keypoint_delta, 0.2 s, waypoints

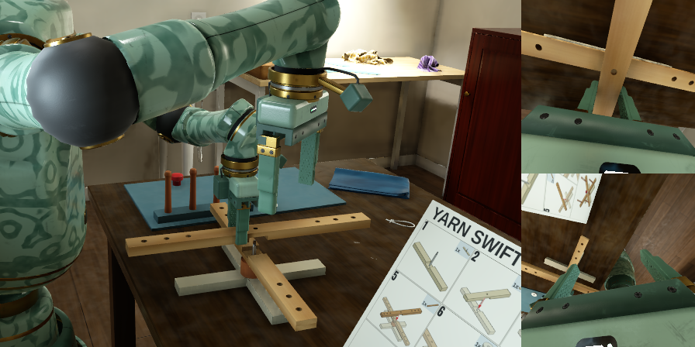R 50 267 692, 0 100 -1, -45 -1 -89, 110. L -18 477 991, 1 100 0, 35 0 -94, 36. Base. Camera 585, 2 34 94, 100 -5 0

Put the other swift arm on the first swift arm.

R500500500 L499504500498499508504499491 B500500500
